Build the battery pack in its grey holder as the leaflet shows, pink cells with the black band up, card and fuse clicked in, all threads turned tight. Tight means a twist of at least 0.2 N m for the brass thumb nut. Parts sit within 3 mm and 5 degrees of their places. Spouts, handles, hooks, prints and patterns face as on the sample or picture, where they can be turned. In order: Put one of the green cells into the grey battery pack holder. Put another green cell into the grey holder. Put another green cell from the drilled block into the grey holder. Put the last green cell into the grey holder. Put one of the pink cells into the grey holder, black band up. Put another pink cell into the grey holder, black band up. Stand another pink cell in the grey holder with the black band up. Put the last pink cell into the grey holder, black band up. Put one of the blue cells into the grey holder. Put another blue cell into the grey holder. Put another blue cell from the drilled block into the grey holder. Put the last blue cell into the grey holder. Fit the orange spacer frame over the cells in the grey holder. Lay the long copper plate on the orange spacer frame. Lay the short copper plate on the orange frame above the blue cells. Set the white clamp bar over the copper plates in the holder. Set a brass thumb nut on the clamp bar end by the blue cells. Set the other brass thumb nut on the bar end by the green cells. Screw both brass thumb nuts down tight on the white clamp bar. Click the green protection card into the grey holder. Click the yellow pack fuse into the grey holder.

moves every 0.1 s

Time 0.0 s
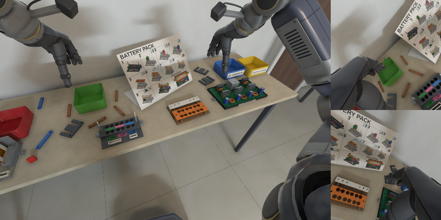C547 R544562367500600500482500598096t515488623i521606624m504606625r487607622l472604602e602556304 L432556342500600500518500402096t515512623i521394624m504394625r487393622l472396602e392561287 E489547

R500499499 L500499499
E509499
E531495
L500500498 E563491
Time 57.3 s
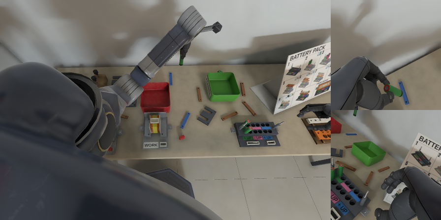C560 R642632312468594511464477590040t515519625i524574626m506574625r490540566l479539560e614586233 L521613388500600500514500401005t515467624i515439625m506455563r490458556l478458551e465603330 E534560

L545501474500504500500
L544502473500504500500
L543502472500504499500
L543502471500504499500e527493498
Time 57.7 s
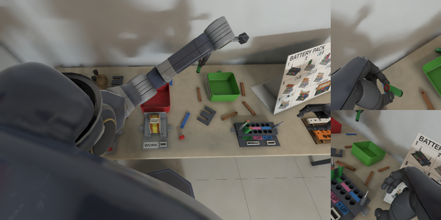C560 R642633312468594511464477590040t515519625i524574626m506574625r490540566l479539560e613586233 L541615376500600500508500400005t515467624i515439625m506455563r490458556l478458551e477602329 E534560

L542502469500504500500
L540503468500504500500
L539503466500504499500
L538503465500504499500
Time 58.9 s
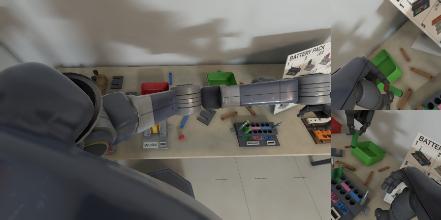C560 R642633313468594511464477590040t515519625i524574626m506574625r490540566l479539560e613586234 L593621330500600500491500400005t515467624i515439625m506455563r490458556l478458551e515591311 E534560

L522524475
L512536483500502499500
L503543491e500509491
L499542497
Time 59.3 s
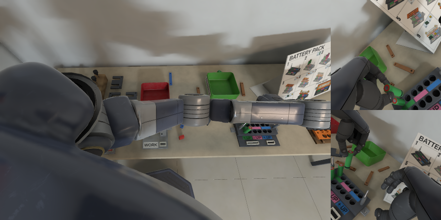C560 R641633313468594512464477590040t515519625i524574626m506574625r490540566l479539560e613587234 L600635322500600500488500401005t515467624i515439625m506455563r490458556l478458551e518593304 E534560

L497532499
L497520499
L498509499500500500500
hold
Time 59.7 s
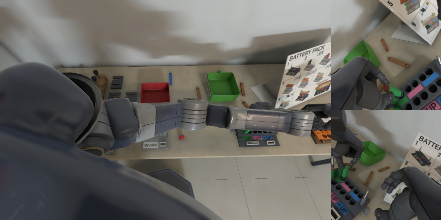C560 R641633313468594511464477590040t515519625i524574626m506574625r490540566l479539560e613587234 L600646321500600500488500401005t515467624i515439625m506455563r490458556l478458551e517596302 E534560

hold
hold
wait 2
L497499501
L496499501
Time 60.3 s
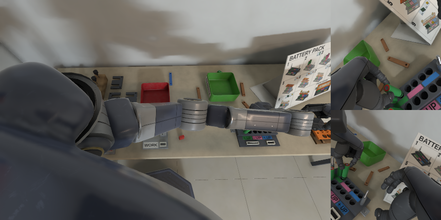C560 R642633313468594511464477590040t515519625i524574626m506574625r490540566l479539560e613587234 L600646321500600500488500401005t515467624i515439625m506455563r490458556l478458551e517596302 E534560

hold
hold
hold
hold
L498500498501500499500
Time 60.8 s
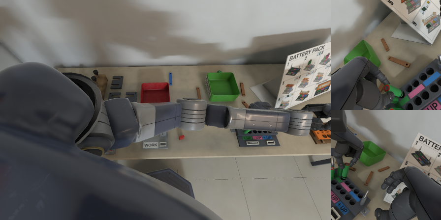C560 R642633313468594511464477590040t515519625i524574626m506574625r490540566l479539560e613587234 L599646322500600500488500401005t515467624i515439625m506455563r490458556l478458551e516596302 E534560

L498502497
L497504498
L498504499
L498504500
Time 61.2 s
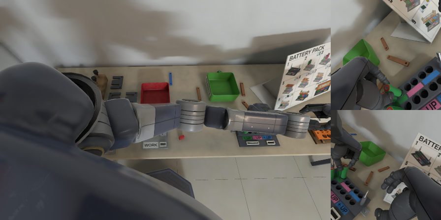C560 R642633313468594511464477590040t515519625i524574626m506574625r490540566l479539560e613587234 L599648321501600501488501401005t515467624i515439625m506455563r490458556l478458551e516597302 E534560

L499504500
L499505500
L498505500
L498504499
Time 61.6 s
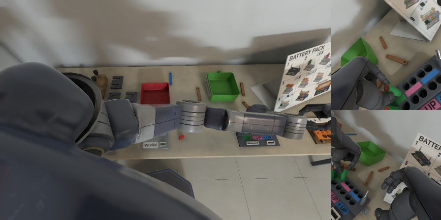C560 R642633313468594511464477590040t515519625i524574626m506574625r490540566l479539560e613587234 L599651321501600501488501401005t515467624i515439625m506455563r490458556l478458551e516597301 E534560

L498503499
hold
L498500500
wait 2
Lt501493498i501508498
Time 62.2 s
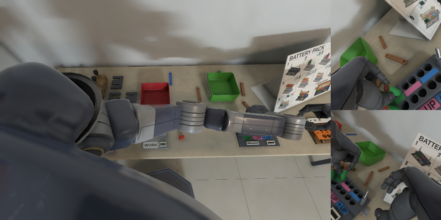C560 R642633313468594511464477590040t515519625i524574626m506574625r490540566l479539560e613587234 L599651321501600501488501401005t515467624i515439625m506455563r490458556l478458551e516598301 E534560

L498498500t500499500i500501500
Lt500501500i500499500
L499497500t500503500i500498500
L499488500t500503500i500497500
